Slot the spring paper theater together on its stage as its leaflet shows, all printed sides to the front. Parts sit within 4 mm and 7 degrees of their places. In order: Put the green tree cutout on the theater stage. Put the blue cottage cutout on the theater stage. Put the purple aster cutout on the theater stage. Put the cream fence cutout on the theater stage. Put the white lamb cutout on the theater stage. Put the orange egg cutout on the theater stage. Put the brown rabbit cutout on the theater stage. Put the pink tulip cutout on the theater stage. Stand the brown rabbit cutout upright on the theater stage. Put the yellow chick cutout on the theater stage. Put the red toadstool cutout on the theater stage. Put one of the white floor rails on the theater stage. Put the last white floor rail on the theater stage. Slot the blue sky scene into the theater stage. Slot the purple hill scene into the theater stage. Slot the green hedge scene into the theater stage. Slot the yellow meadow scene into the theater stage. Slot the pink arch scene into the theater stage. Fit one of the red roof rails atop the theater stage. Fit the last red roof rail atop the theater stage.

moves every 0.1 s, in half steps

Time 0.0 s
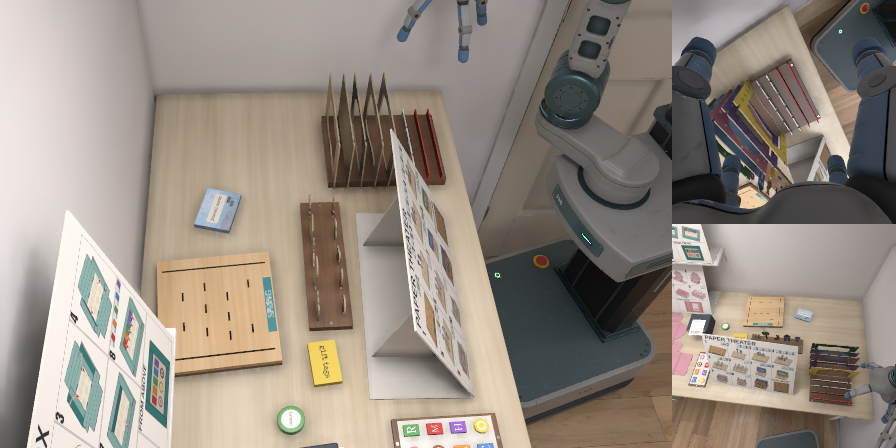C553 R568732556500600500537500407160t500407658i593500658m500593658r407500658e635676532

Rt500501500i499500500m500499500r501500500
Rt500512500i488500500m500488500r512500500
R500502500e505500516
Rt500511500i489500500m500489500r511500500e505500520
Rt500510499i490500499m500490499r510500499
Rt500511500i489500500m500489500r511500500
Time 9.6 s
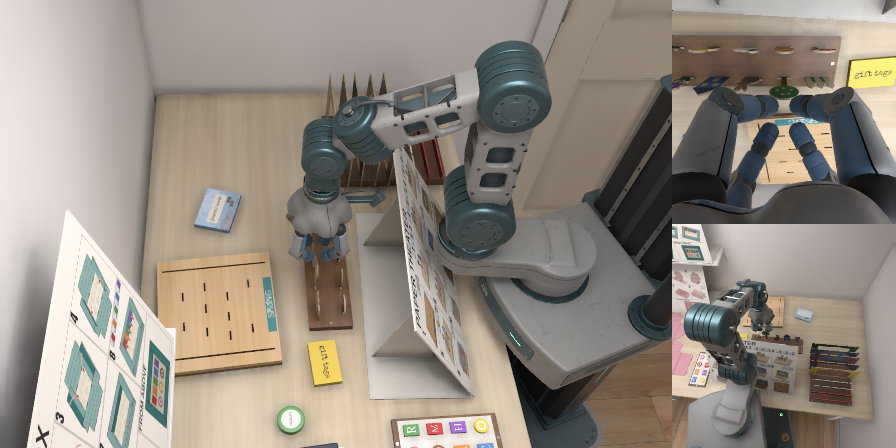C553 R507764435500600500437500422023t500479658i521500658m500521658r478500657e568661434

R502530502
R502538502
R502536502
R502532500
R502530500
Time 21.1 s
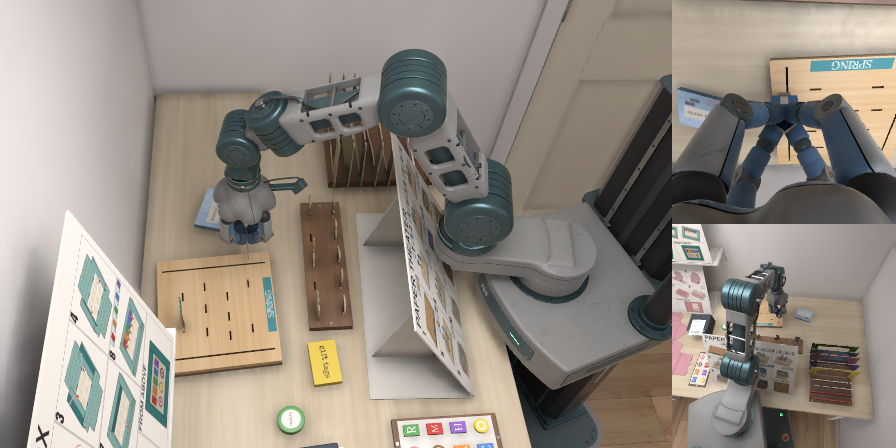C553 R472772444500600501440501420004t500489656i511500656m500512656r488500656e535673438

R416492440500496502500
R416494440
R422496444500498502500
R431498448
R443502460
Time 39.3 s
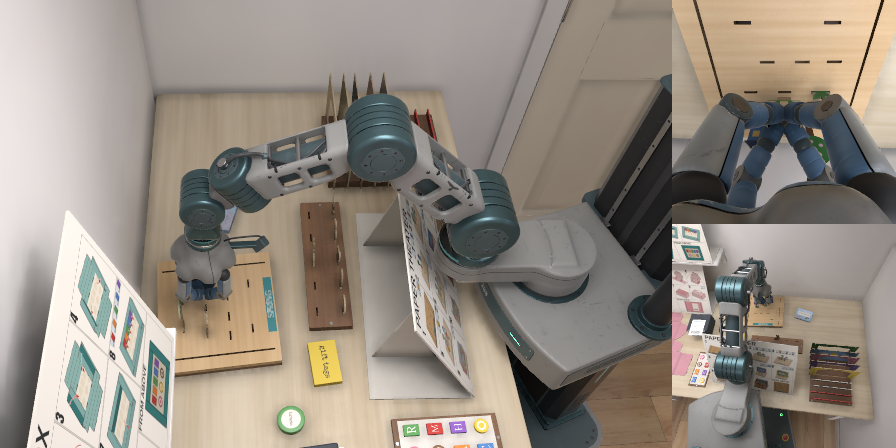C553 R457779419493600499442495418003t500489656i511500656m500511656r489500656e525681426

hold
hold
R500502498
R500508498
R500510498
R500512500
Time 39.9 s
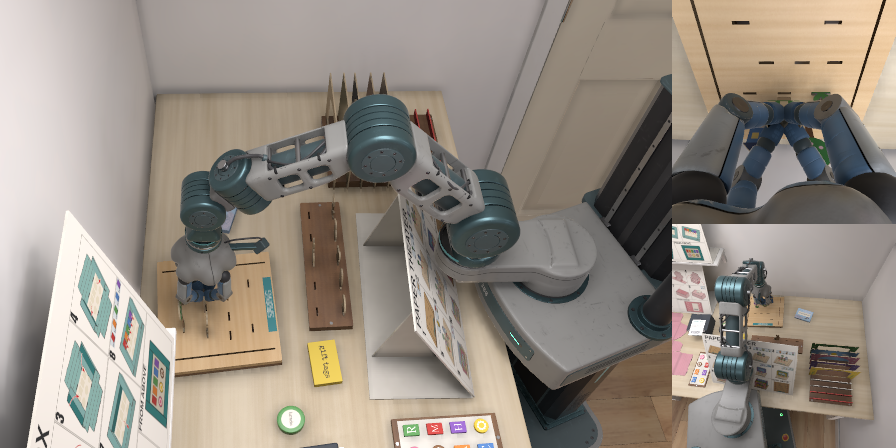C553 R457780419492600499442494418003t500489656i511500656m500511656r489500656e525681425

R502510500
R502508500
R500506500
R500506500
R500506500
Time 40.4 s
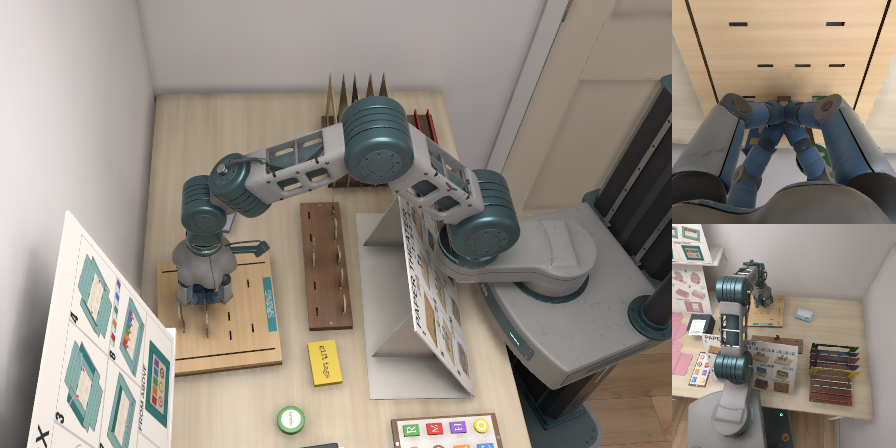C553 R457782419492600499442494418003t500489656i511500656m500511656r489500656e524682425

R500506500t500511494i479500487m500483490
R500506500
R500508500
R500510500
R500510500
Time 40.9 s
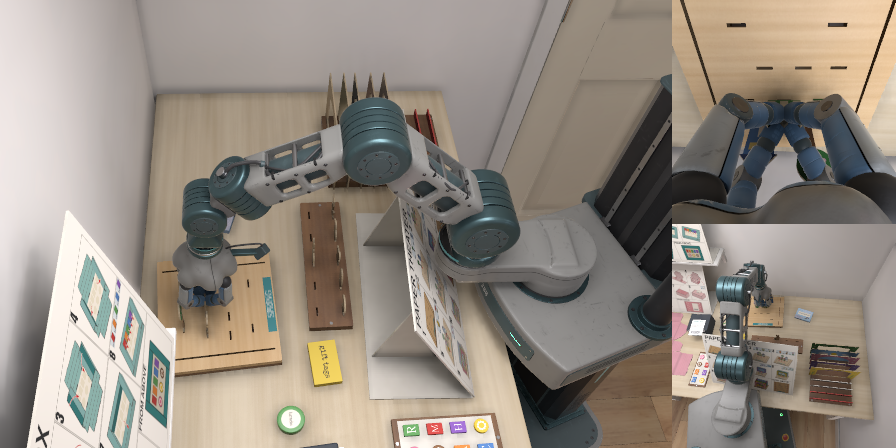C553 R457784419492600499442494418003t500489656i511500656m500511656r489500656e524683425

R500508500
hold
R500504500
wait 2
R500502500t500506496i487500492m500489494r513500493
R500500500t500501499i498500499m500498499r502500499
Rt500498500i502500500m500502500r498500500
Rt500497500i504500500m500504500r496500500
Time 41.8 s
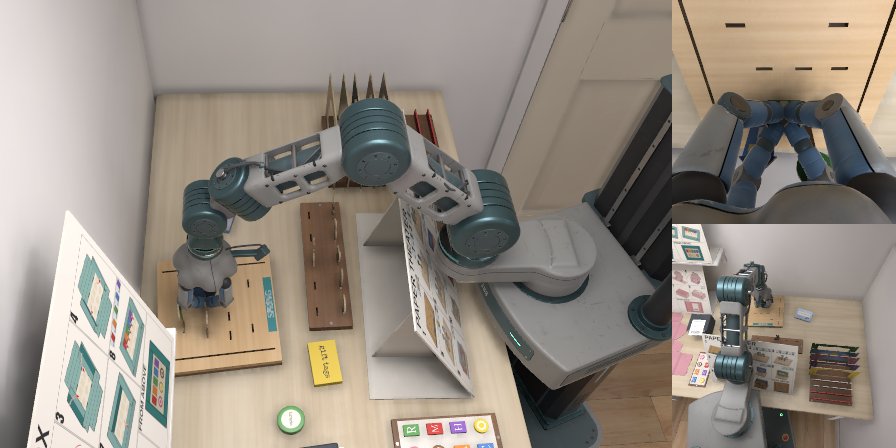C553 R457785419492600499442494418006t500488656i512500657m500513656r488500657e524683425

Rt500495500i507500500m500506500r494500500
Rt500493501i508500500m500507501r493500500
Rt500493501m500507501r493500500
Rt500497501m500503501r496500500
Ri501500501r499500501
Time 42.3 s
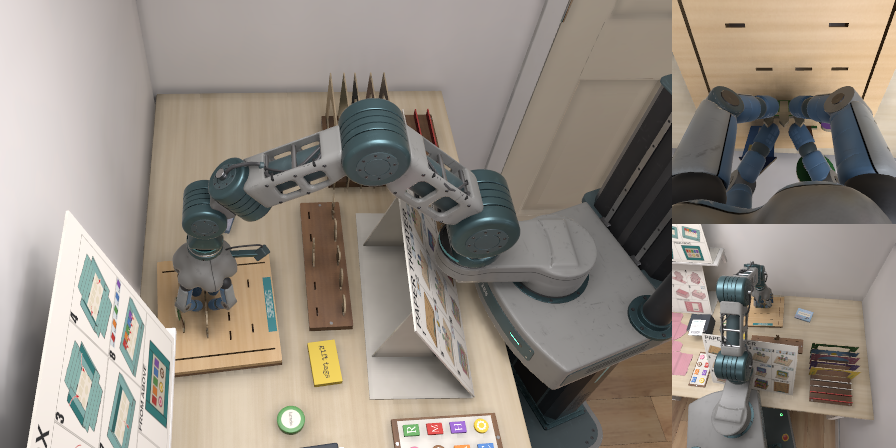C553 R457785419492600499442494418022t500479657i521500657m500521657r479500657e524683425

R500496500t500497501i503500501m500503501r497500501
R500480500
R502466502
R510460506t500499500
R520464513
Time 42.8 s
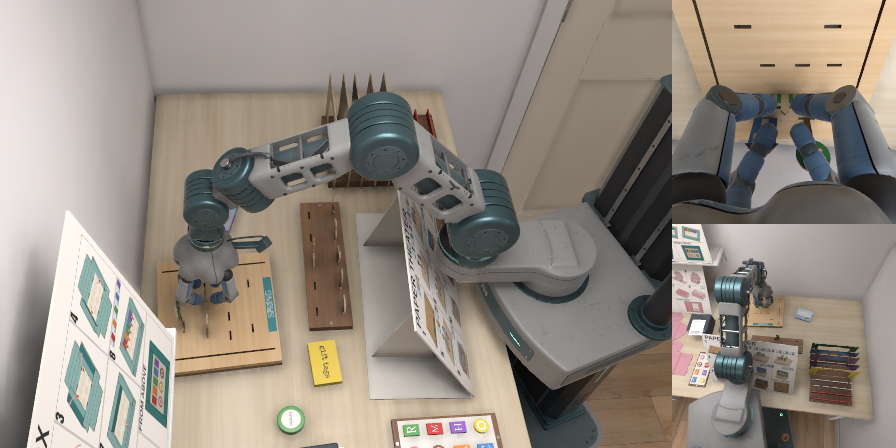C553 R458778419492600499442494418028t500477658i523500658m500523658r477500658e526680426

R541476525500502498500
R561486534500502494500
R579492544502502490500
R589494552502504488500
R594496553502504488500
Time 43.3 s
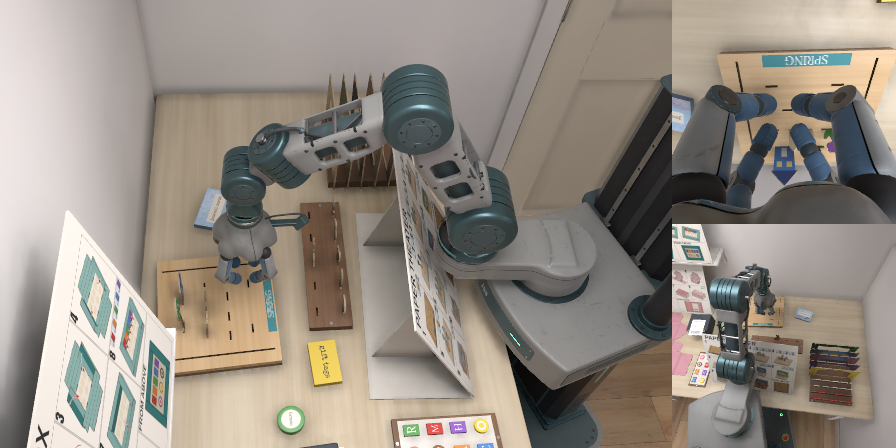C553 R477775430498600499440498420028t500477658i523500658m500523658r476500658e537671431

R596496553502504486500
R596498553502504486500
R596500553502504486500
R592502553502504488500
R585502548502504490500
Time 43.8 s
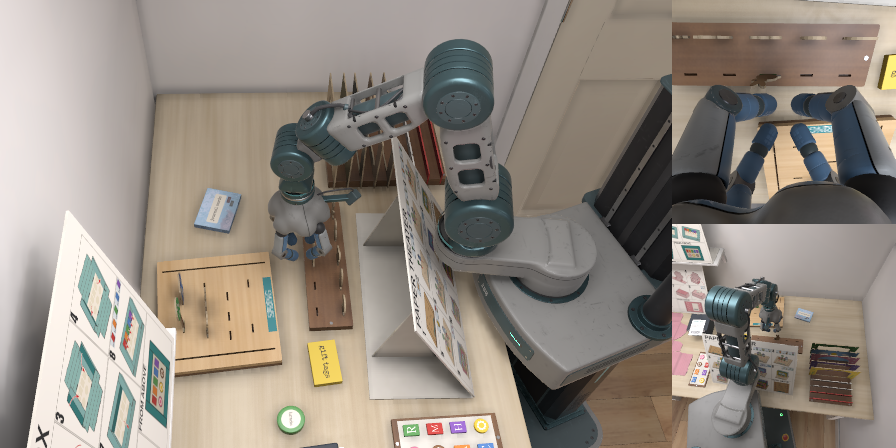C553 R502775444508600500437505422028t500477658i523500658m500523658r476500658e551664437

R573504540
R559508530
R537516519
R518520509
R506514504
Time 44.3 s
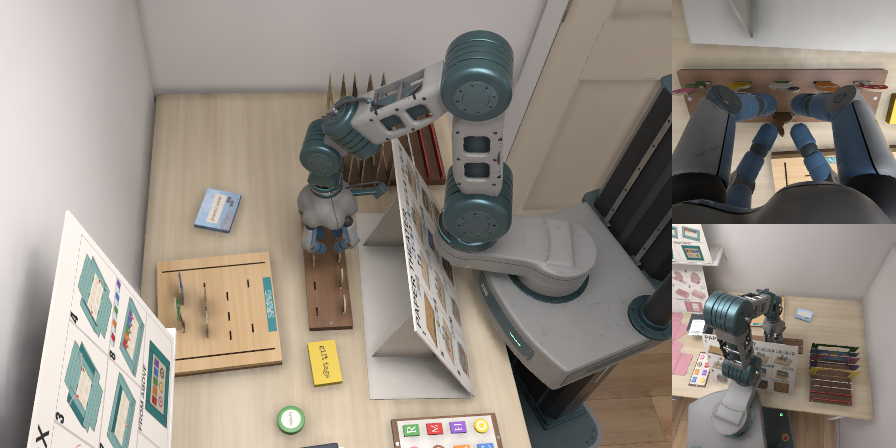C553 R513778450510600501437507423028t500477658i523500658m500523658r476500658e558663440

hold
hold
R498500500
R500502500
R508508500500500498500
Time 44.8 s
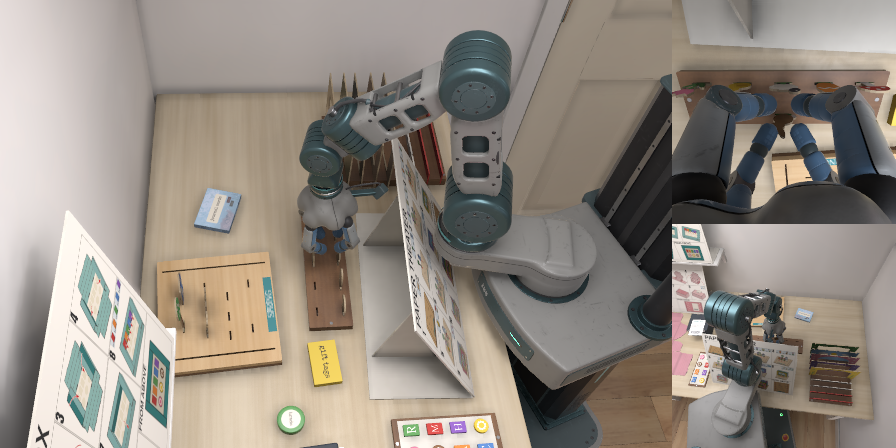C553 R514779450510599501437507423028t500477658i523500658m500523658r476500658e557663440

R514514500
R518518501
R518520501
R514522502
R510524502
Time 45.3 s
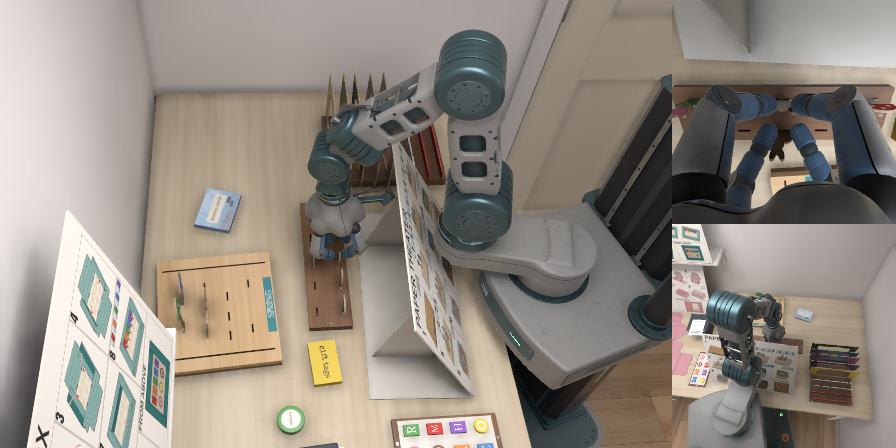C553 R518784450511599501437507423028t500477658i523500658m500523658r476500658e556663441

R506524502
R504522500t500505500i494500500m500494500r506500500
R500518500
R500512500t500505500
Rt500505500i494500500m500494500r506500500
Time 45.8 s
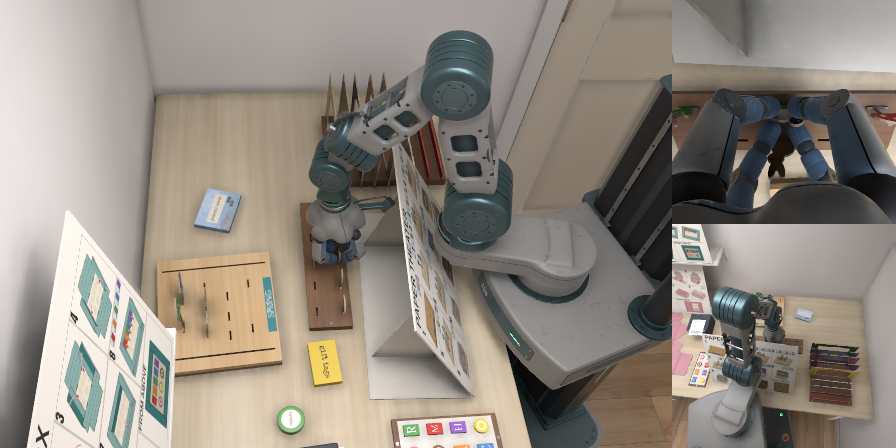C553 R518789450511599501437507423018t500481658i518500658m500518658r481500658e551665442

Rt500505500i494500500m500494500r506500500
Rt500505500i494500500m500494500r506500500
Rt500506500i494500500m500494500r506500500
R500498500t500501500i497500499m500497499r503500499
R500486500t500506496i489500494m500489494r510500494
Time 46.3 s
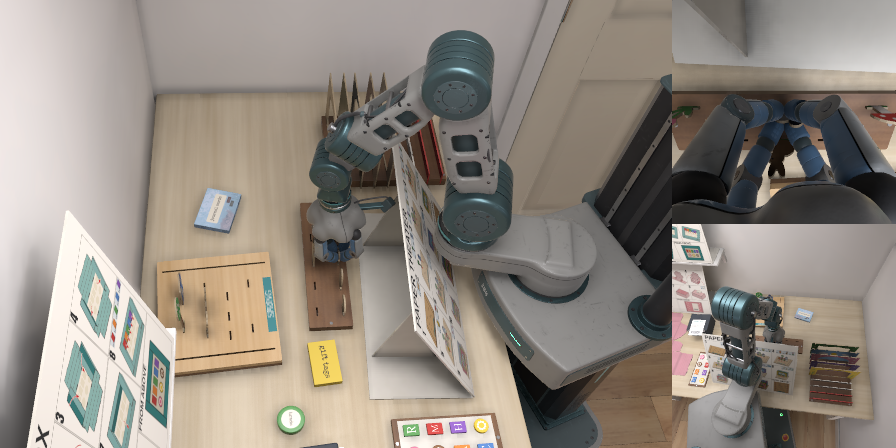C553 R518789450511599501437507423008t500487659i514500659m500514659r487500659e552664442

R498472496t500511492i481500488m500481488r519500488
R488462482t500515491i477500485m500477485r523500485
R477458465t500513493
R464454445r521500487
R458452431i479500487
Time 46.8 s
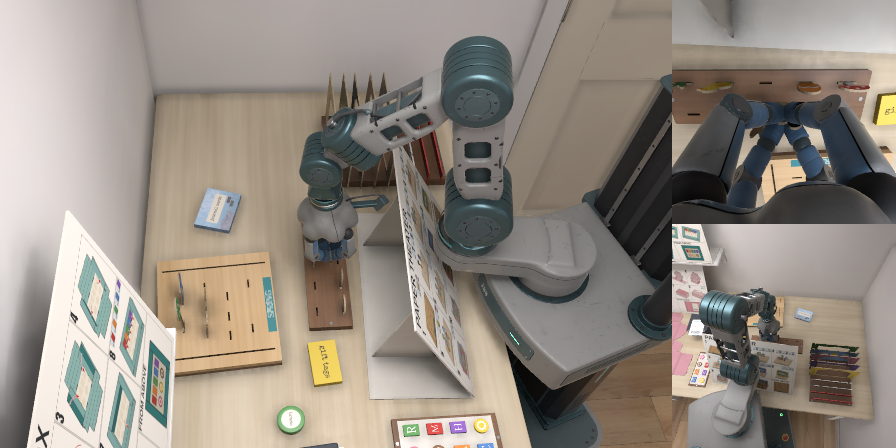C553 R514779443510599501437507423003t500489656i511500657m500511657r489500657e557663437

R460454423500498500500r520500488
R464454427500498502500
R464458443500498504500
R457466461498496504500
R437480480498496506500
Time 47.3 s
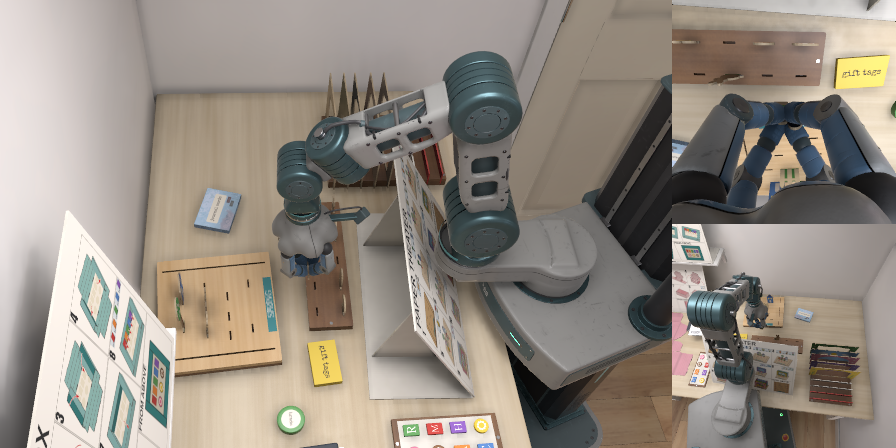C553 R501767427508600501439506421003t500489656i511500657m500511657r490500656e558663429

R420492494498496506500
R406508503498496508500
R398522509498496508500
R396530511498496508500
R398536509498496506500
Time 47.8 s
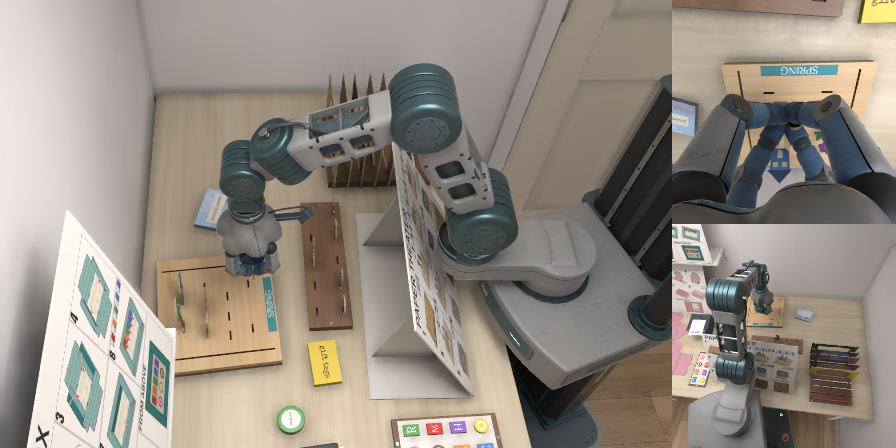C553 R476771428503600500441501419002t500490656i511500657m500511657r490500656e540670430

R404536509
R410534509500500504500
R424528510500500504500t500510494i479501486r519501488
R438524510
R462524507
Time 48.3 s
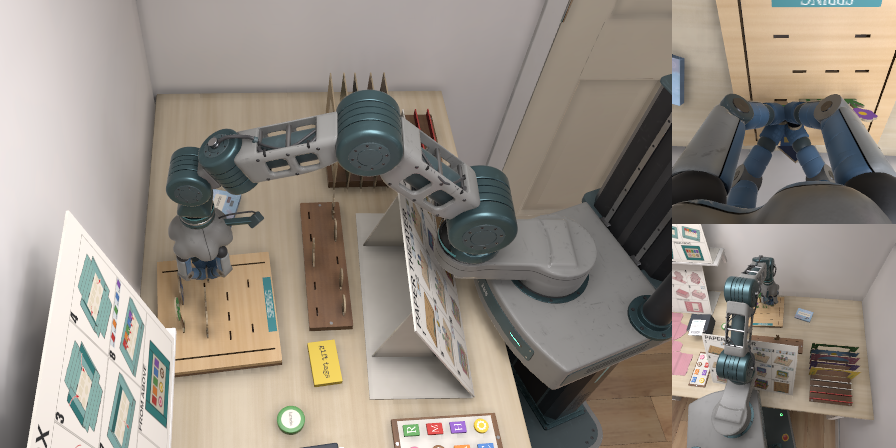C553 R455779430501600500442501418002t500490656i511500657m500511657r490500656e522684431

R484524504
R496514502
hold
R500500500500500502500
hold
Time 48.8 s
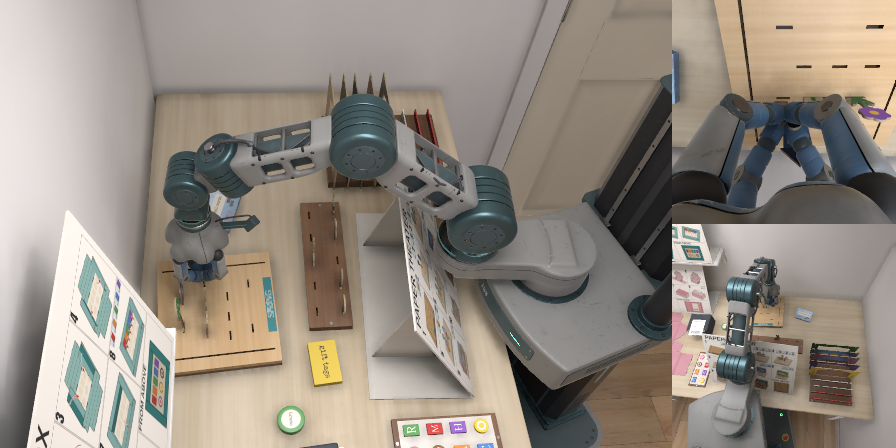C553 R454781430500600500442500419003t500489656i511500657m500511657r490500656e520687431

hold
R500500500
R500506500500500504500t500510495i479501487m501479486r519501488
R502510500500498508500i479501487m501478486r519501488
R502510500i479501487m501478486r519501488
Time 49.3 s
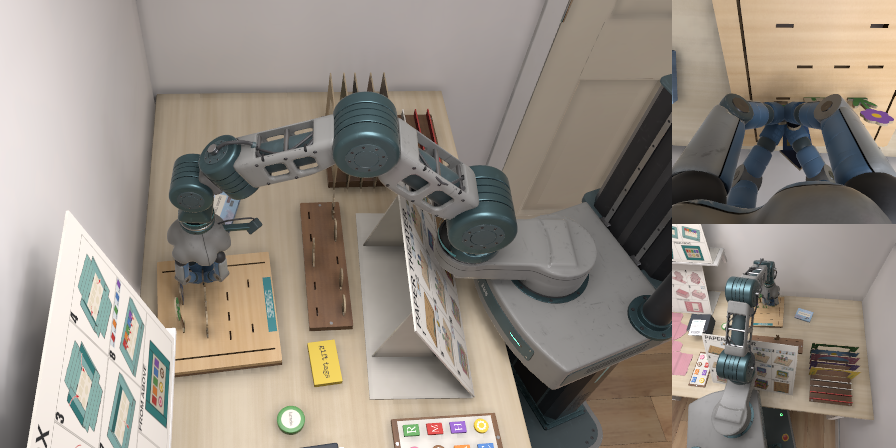C553 R454782430497600500443498418003t500489656i511500657m500511657r490500656e521686431

R500510500i479501486m501479486r519501488
R498510500i479501486m501479486r519501488
R500508500i479501486m501479486r519501488
R502506500i479501486m501478486r519501488
R500506500i479502486m501478486r519502488
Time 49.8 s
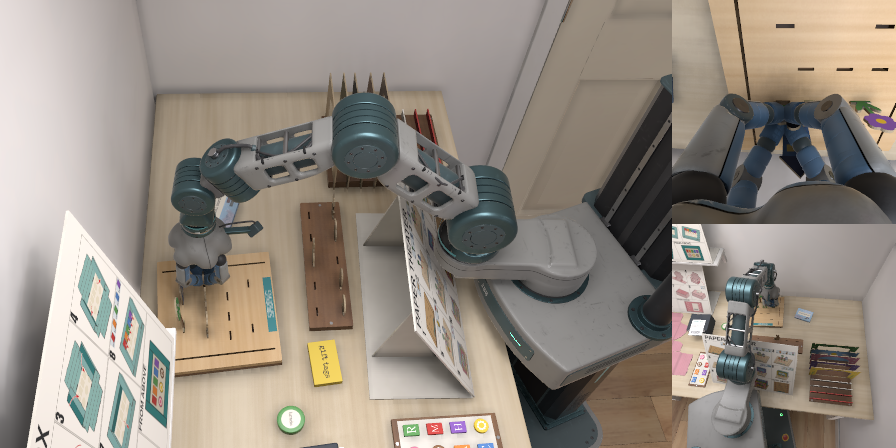C553 R455785430497600500443498418003t500489656i511500656m500511657r490500656e521686431

R500506500i479502486m501478486r519502488
R500506500i479502487m501478486r519502488
R500510500i479502487m501478486r519502488
R500514502i479502487m501478486r519502488
R500500502i479502487m501478486r519502488
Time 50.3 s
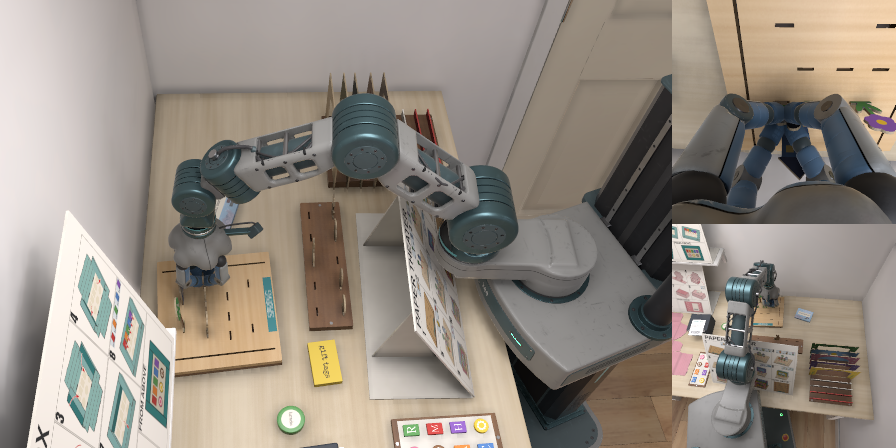C553 R454785430496600500443498418003t500489656i511500656m500511657r489500656e520686431

Ri479502487m501478486r519502488
Ri479502487m501478486r520502488
Ri479502487m501478486r519502488
Ri479502487m501478486r519502488
Ri479502487m501478486r519502488
R500500500i479502487m501478486r520502488
